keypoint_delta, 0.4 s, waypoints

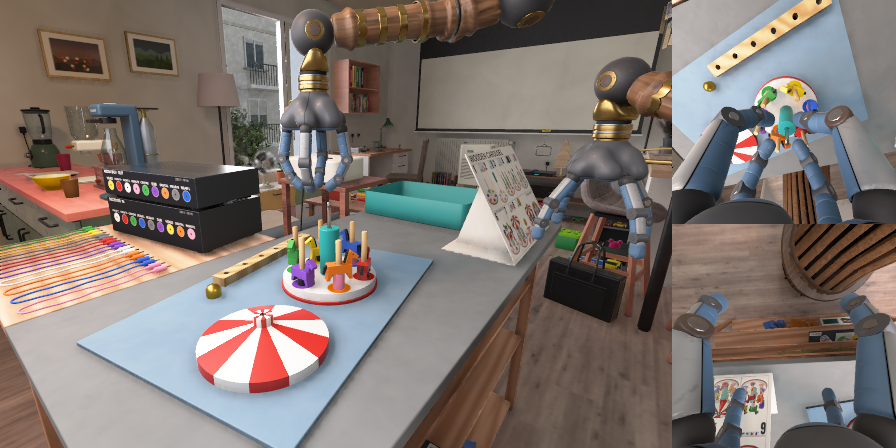R 518 216 682, 0 100 0, -100 0 -3, 195, tips 0 -110 179, 109 0 179, 0 109 179, -109 0 179. L -45 124 740, -1 100 0, 20 0 98, 43, tips 0 31 179, 31 0 179, 0 -32 179, -32 0 179. Base. Camera 346, 0 28 96, 100 0 0

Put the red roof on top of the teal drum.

R499500500501500500501500500 L464538363503500504501500495t500500500i500500500m500501500r500500500 B500500500
